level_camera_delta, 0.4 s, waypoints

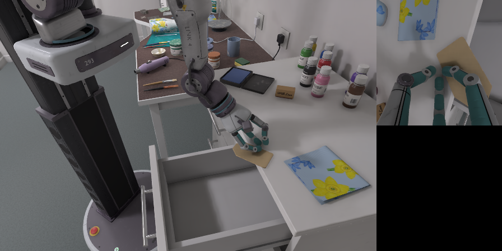R 150 437 417, 65 72 -25, -72 68 11, 12, tips 0 -13 123, 10 6 123, -11 7 123. Camera 453, -5 66 75, 100 7 0

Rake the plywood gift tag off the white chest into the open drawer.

R478499468500508500506t500500499i506503503m499501501
